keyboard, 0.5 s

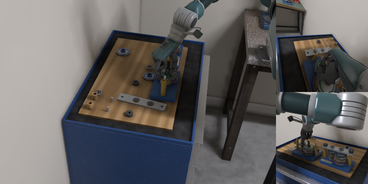R 131 746 1035, 12 98 -17, -88 3 -47, 7, tips 18 31 107, 18 62 108, 7 45 63, -10 43 56, -22 42 51. Base. Camera 831, 2 62 78, 100 -3 0

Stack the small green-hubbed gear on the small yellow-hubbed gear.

> a1 f10 x7
